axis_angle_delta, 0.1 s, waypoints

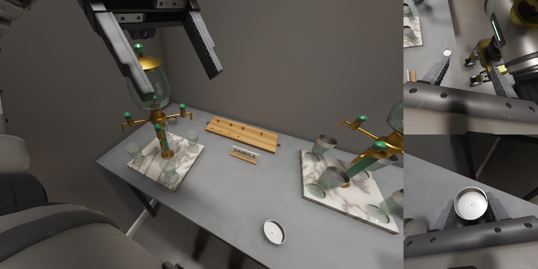R 441 -643 34, 43 -60 -67, -81 -58 0, 58. L 245 118 456, -29 -64 -71, -91 41 0, 80. Base. Head 25 43. Camera 115 35 509, 66 31 -68, 42 -91 0

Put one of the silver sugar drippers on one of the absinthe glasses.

right position: -0.6 3.9 2.2; rotation: 0.01 0.00 1.00 8.4; gripper: 5.3
left position: 0.0 0.0 0.0; rotation: 0.74 -0.06 0.67 0.6
base: 0.0 0.0 0.0
head: -0.9 0.0
